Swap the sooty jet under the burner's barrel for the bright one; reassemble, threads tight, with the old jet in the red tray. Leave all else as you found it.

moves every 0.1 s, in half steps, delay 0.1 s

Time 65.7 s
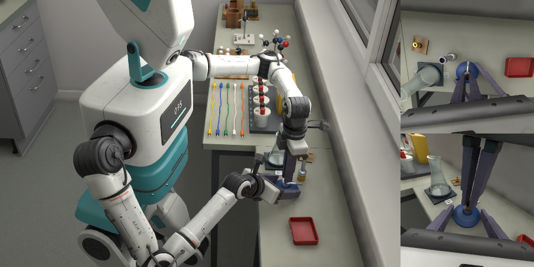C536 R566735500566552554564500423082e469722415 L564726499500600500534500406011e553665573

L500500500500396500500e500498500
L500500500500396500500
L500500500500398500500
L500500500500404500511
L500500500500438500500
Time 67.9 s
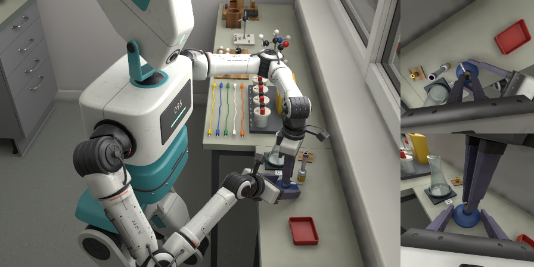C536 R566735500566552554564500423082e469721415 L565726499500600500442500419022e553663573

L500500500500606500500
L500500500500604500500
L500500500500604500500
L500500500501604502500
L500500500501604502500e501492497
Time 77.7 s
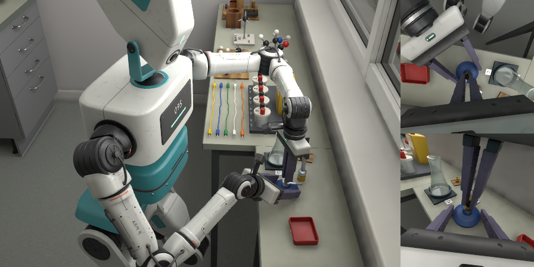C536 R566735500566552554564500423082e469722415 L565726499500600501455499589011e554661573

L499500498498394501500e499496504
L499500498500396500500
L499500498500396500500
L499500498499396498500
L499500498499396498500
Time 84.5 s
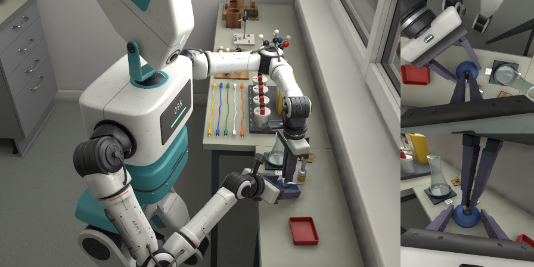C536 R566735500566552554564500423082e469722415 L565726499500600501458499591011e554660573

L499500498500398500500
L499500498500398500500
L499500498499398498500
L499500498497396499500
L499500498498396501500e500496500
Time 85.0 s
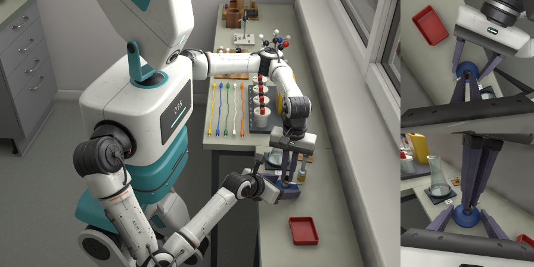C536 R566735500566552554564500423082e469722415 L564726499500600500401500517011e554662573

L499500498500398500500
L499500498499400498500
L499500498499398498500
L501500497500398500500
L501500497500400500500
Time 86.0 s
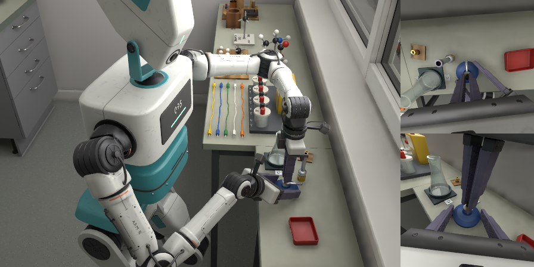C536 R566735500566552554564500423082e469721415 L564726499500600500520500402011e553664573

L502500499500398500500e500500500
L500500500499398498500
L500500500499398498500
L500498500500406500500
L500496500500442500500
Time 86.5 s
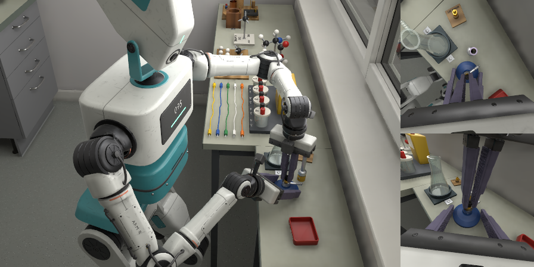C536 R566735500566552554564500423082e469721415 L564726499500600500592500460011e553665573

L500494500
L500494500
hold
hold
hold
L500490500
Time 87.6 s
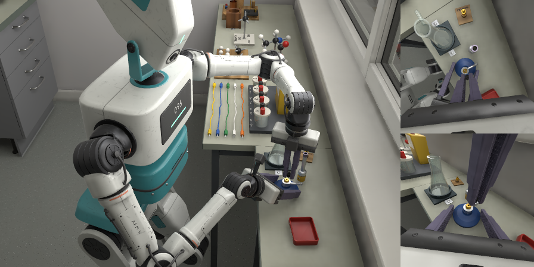C536 R566735500566552554564500423082e469721415 L565719492500600500589500454011e556662564

L512488410500538500500
L511496408500538500500
L513504408497538499500
L513512410497536499500
L512524419497536499500
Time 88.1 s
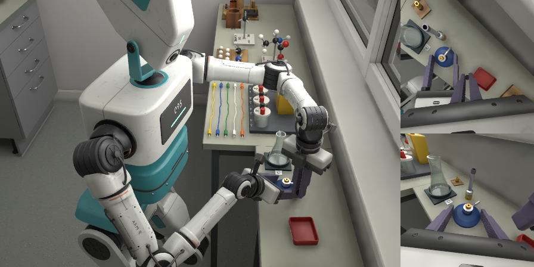C536 R566735500566552554564500423082e469721415 L568717467499600501566501425011e555659538

L510532432497538499500
L508532453499538498500
L506528471499542498500
L503516489497566499500
L501506497497590499500
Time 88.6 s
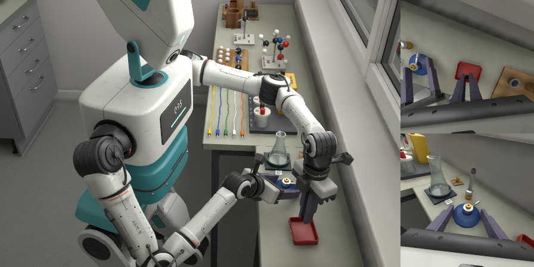C536 R566735500566552554564500423082e469721415 L570725453500600501531501405011e552661526

L500500500498602501500
L500500500500604500500
L501500502500604500500
L500500500500604500500
L500500500500604500500
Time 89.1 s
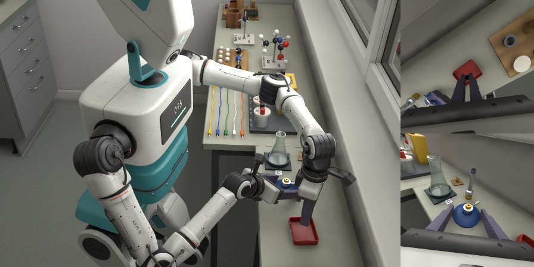C536 R566735500566552554564500423082e469721415 L570725453500600500438500421011e552660526

L500500500500604500500
L500498500500606500500
L500498500500606500500
L500500500501604502500
L500500500501604502500
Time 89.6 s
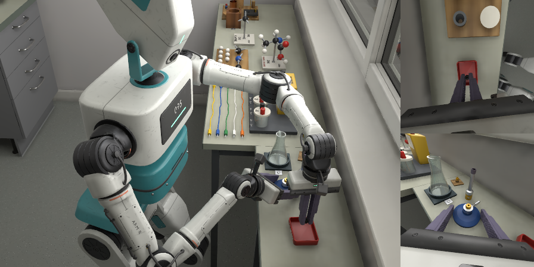C536 R566735500566552554564500423082e469721415 L570725453500600500401500510011e552659526

L500500500500604500500
L500500500500604500500
L500500500500606500500
L500500500500606500500
L500500500500604500500
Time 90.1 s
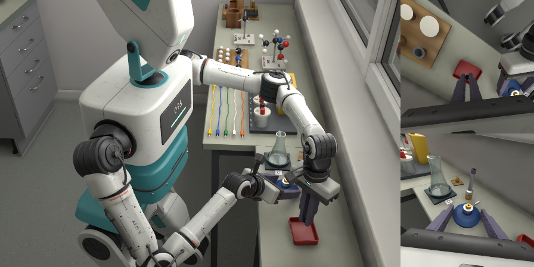C536 R566735500566552554564500423082e469721415 L570725453500600500447500585011e552658526

L500500500500596500500
L500500500500560500500
hold
L501500502500504500500
hold
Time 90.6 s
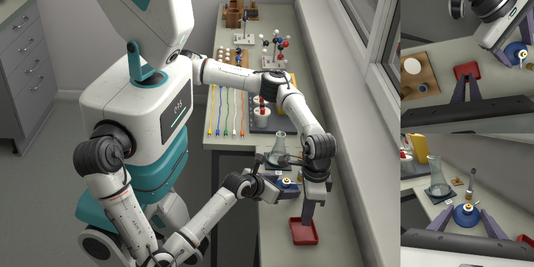C536 R566735500566552554564500423082e469721415 L570725453500600500511500599011e552657526

L500500500
hold
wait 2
L502518499
L502534499
L502540499
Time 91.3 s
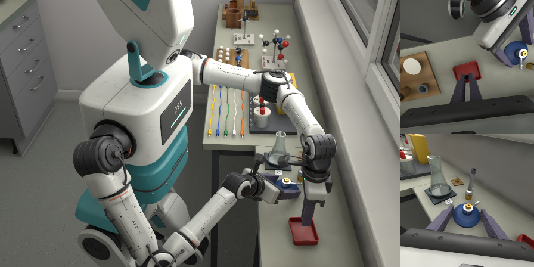C536 R566735500566552554564500423082e469721415 L571728453500600500511500599011e552659526

L502536499
L500526500
L498516501500500500511
L500508500
L500504500
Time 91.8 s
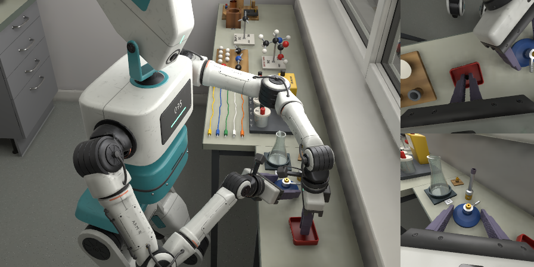C536 R566735500566552554564500423082e469721415 L571735453500600500511500599011e552663526

hold
hold
hold
L500490500
L500480500
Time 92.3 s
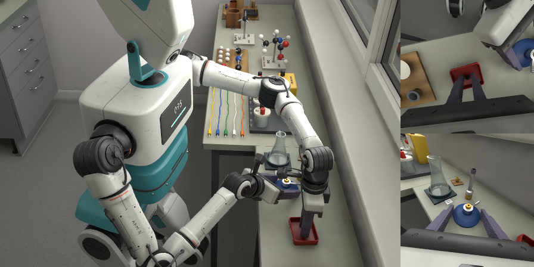C536 R566735500566552554564500423082e469721415 L571734453500600500511500599022e552662526

L500470500
L501462502500498500500
L504448511
L505432523500498500508
L509420541500496500500
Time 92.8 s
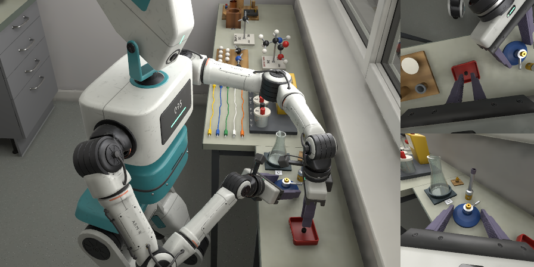C536 R566735500566552554564500423082e469721415 L571722456500600500510500600022e553656529

L512420557
L515434573501498502500
L517452587501498502500
L520474596501498502500
L522490602
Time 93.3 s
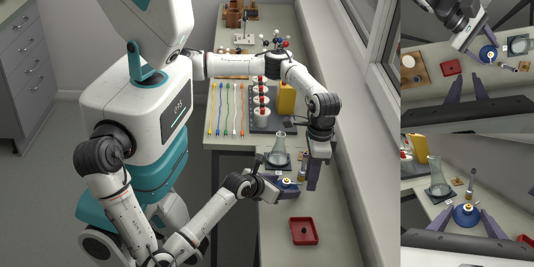C536 R566735500566552554564500423082e469721415 L576706477500600500507500600030e557649550

L520498603501498502500
L520500603502496499500
L520500605502496499500
L520500605
L520504603501498502500
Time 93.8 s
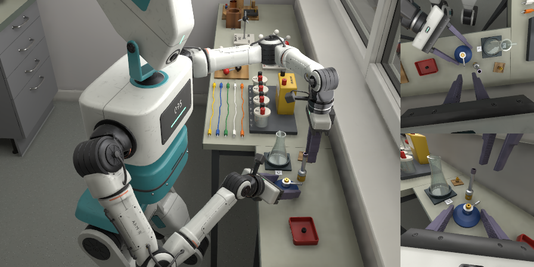C536 R566735500566552554564500423082e469721415 L581705504501600499505500600030e554650571

L521512600
L520528596503498501500
L518546589502498499500
L515564573500496500500
L511572555
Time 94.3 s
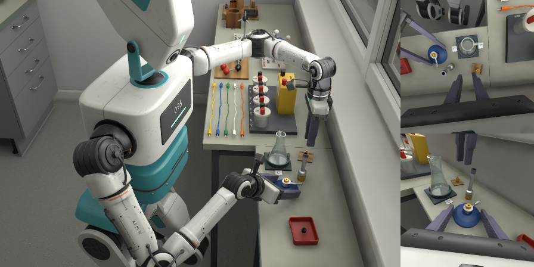C536 R566735500566552554564500423082e468721415 L586715532500600499502501600030e545655594

L507562536502498499500
L505542522502498499500
L503522510
hold
hold
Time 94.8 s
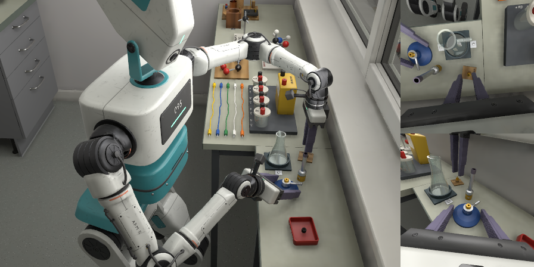C536 R566735500566552554564500423082e469721415 L588725537500600500501500600030e542659597

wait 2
L499500498500474500494
L500502500500450500500
L504514505500464500500
L506524511
L503528510
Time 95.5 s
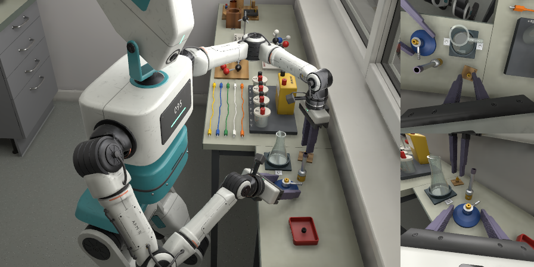C536 R566735500566552554564500423082e469721415 L588728538500600500477500597024e542660597

L501526504
L503522501
L500514500
L500506500
L500502500
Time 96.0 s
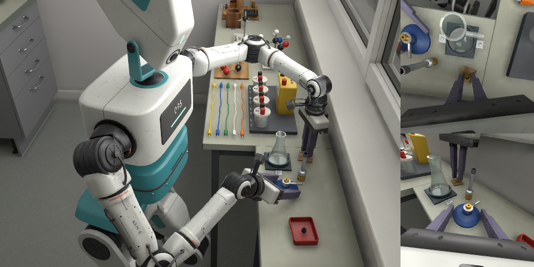C536 R566735500566552554564500423082e469721415 L588733539500600500478500597024e542661597

hold
L500500500500500500476
hold
L500502500
hold
hold
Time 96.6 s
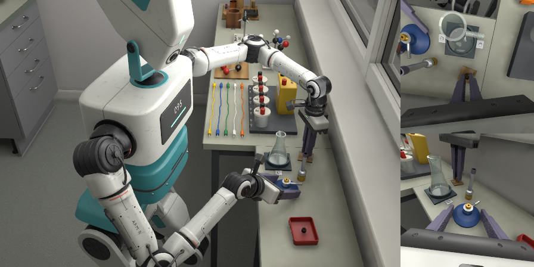C536 R566735500566552554564500423082e469721415 L589733539500600500478500597011e542661597

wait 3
L500494500
L500484500
L500474500
L499468498
L498456494
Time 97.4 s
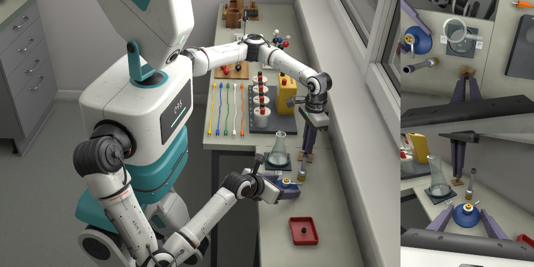C536 R566735500566552554564500423082e469721415 L588728539500600500478500597011e542660598

L495440491e505472496
L490426482e508470491
L483420472e510476486
L474428456e516478476
L465442442e519478469
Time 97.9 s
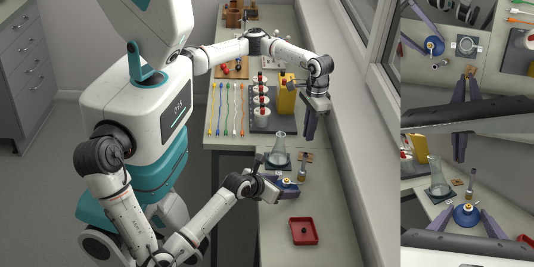C536 R566735500566552554564500423082e469721415 L584709532500600500478500597011e544653594

L459462429e522486464
L454482422500496500500e523490459
L452500421500484500500
L453514423498470501500
L456534428498462501500
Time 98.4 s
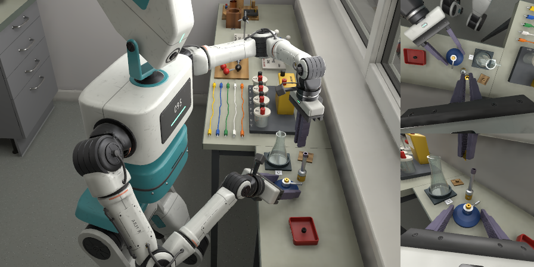C536 R566735500566552554564500423082e468721415 L572705511501600500466500594011e551651582

L461552437498462501500
L472564452498462501500
L482568468498462501500
L490556480498462501500
L494538489500458500500
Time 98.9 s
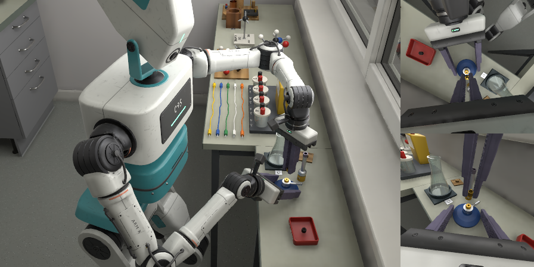C536 R566735500566552554564500423082e468721415 L565721499500600500434500575011e554658573

L497520497500436500500
L500506500500412500500e501496502
L501498502500402500500
L500498500500400500500
L500498500500398500500
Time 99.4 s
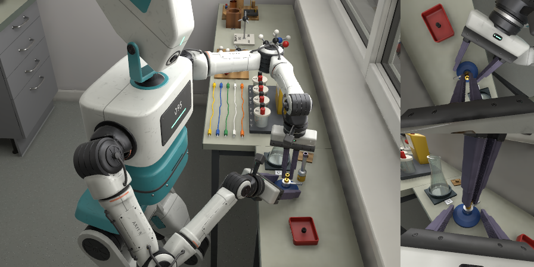C536 R566735500566552554564500423082e469722415 L564723498500600500400500505011e554658573

L500500500500398500500
L500500500500400500500
L500500500499400498500
L500500500499398498500
L500500500500398500500
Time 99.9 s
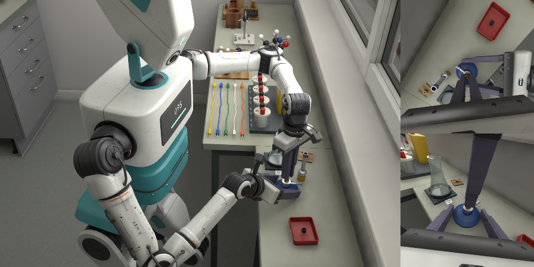C536 R566735500566552554564500423082e469722415 L564723498501600500440500420011e554660573

L500500500501398502500
L500500500500406500500
L500500500500442500500
hold
hold
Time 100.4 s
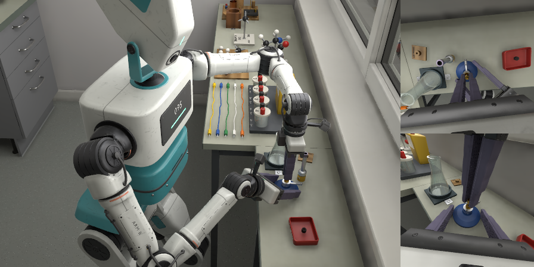C536 R566735500566552554564500423082e469722415 L564723498500600500501500400011e554661573

L500500500500500500500
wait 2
L501504502
L499506503
L498508501
L500508500
L500508500
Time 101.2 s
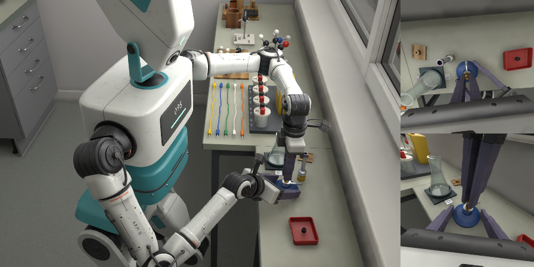C536 R566735500566552554564500423082e469722415 L564725499500600500501500400011e554661573

L500508500
hold
hold
L500502500500544500500e500492500
L500502500500588500500
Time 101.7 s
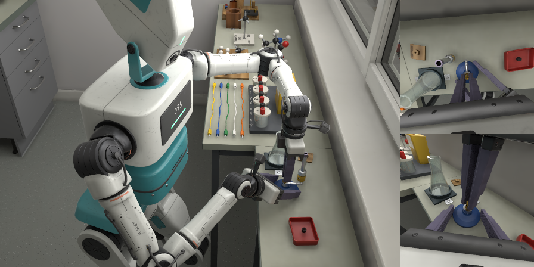C536 R566735500566552554564500423082e469722415 L564726499500600500496500400011e554661573

L500502500500602500500
L499502498500604500500
L499502498500604500500
L499502498500604500500
L499502498500604500500
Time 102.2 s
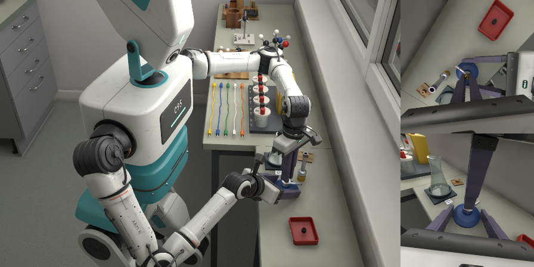C536 R566735500566552554564500423082e469721415 L564726499500600500415500448011e554660573

L499502498500604500500
L499502498500604500500
L499502498500604500500
L499502498500604500500e501490497
L497502499501606502500
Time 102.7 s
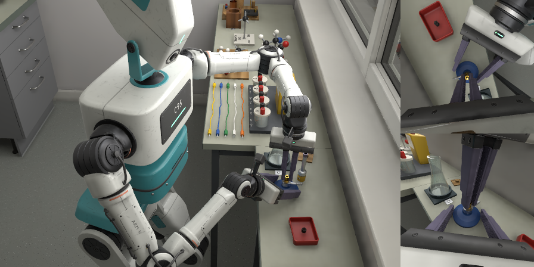C536 R566735500566552554564500423082e469721415 L564726499500600500410500543011e554659573

L497502499501606502500
L497502499500604500500
L497502499500604500500
L497502499500604500500
L497502499500604500500
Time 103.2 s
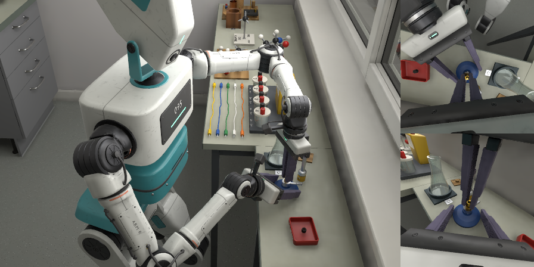C536 R566735500566552554564500423082e469721415 L565726499500600500488500599011e554659573

L497502499500604500500
L497502499501604502500
L498502501500604500500
L498502501500604500500e500494500
L498502501500598500511
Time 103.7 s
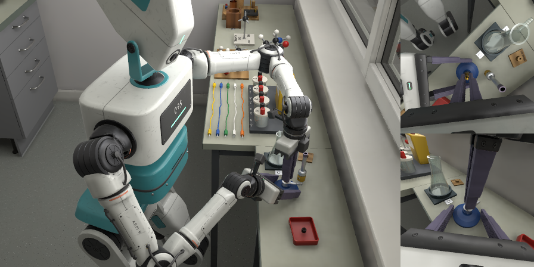C536 R566735500566552554564500423082e468721415 L564726499500600499577500564011e554658573

L498502501500562500500
L498502501500524500500
hold
hold
hold
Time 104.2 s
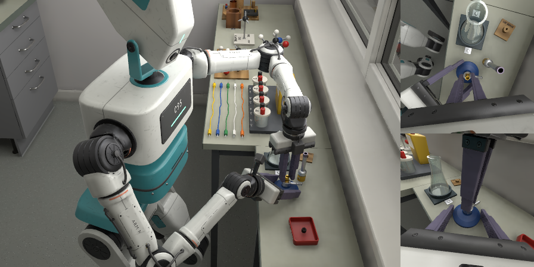C536 R566735500566552554564500423082e468721415 L564726499500600500595500530022e554658573

hold
hold
L500498500502456499500
L500498500502410499500
L500500500500396500500
L500502500498396501500e500498500
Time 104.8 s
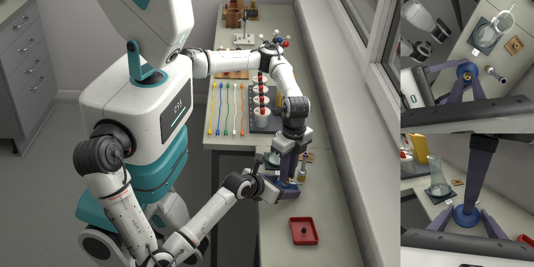C536 R566735500566552554564500423082e468721415 L564726499500600500567500575022e554658573

L502500499500396500500
L500498500500396500500
L500500500500394500500
L501502502500394500500
L500500500500396500500
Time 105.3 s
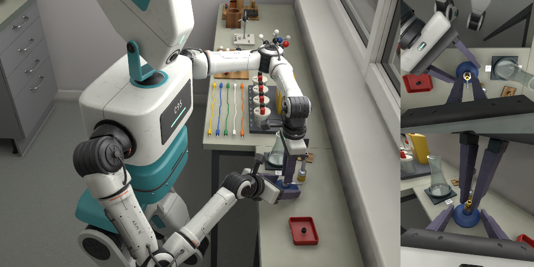C536 R566735500566552554564500423082e469721415 L564726499500600500472500596022e554659573

L500500500500396500500
L500500500500396500500
L500500500500396500500e499498504
L500500500500394500500
L500500500499394498500
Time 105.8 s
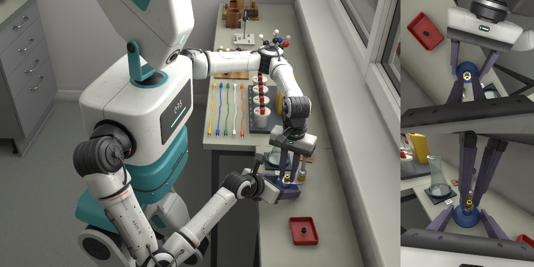C536 R566735500566552554564500423082e469721415 L564726499500600500404500528022e554659573

L500500500499396498500
L500500500500396500500
L500500500500396500500
L500500500500396500500e500500500
L500500500500394500500
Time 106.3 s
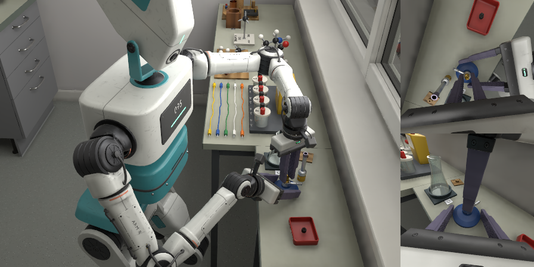C536 R566735500566552554564500423082e469721415 L564726499500600500425500434022e554660573

L502500499500394500500
L502500499500396500500
L500500500500396500500
L500502500500396500500
L500500500500396500500e500500500
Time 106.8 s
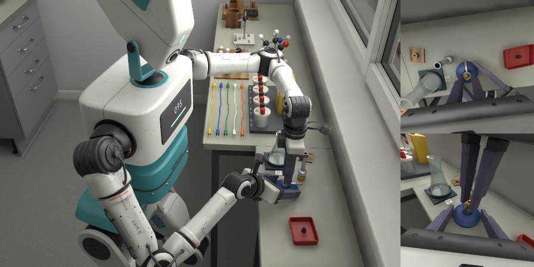C536 R566735500566552554564500423082e469721415 L564726499500600500515500401022e553662573

L500500500502394499500
L500500500502402499500
L500500500500440500500
L500500500500480500500
hold
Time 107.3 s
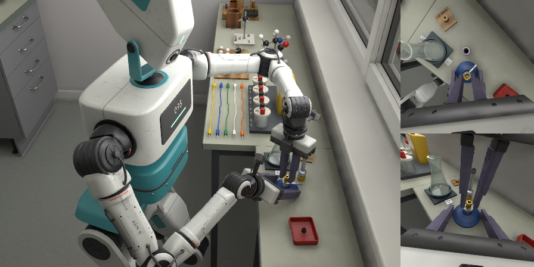C536 R566735500566552554564500423082e469721415 L564726499500600500574500432022e554662573

L500500500500500500478
hold
hold
hold
L500500500500508500500
